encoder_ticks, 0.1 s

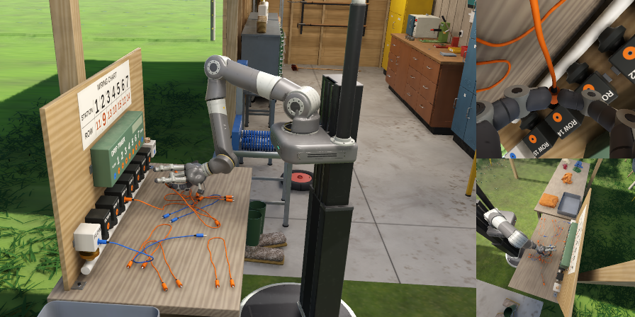R joints 39 70 13 127 14 -90 -29, 579 -175 95, 86 -21 -47, 51 50 70, 6, tips 0 -17 159, 30 115 165, 0 12 161, -30 109 169. Torso joints 943. Base. Camera 589 1739 1005, -15 -91 -38, -99 15 3
2490,2849,2198,3498,2211,1027,1718,6,0,-17,159,30,115,165,0,12,161,-30,109,169,943,0,0,2048

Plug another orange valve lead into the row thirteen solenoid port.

2478,2803,2136,3483,2041,1130,1737,0,0,-4,151,30,115,165,0,-9,148,-30,108,169,943,0,0,2048
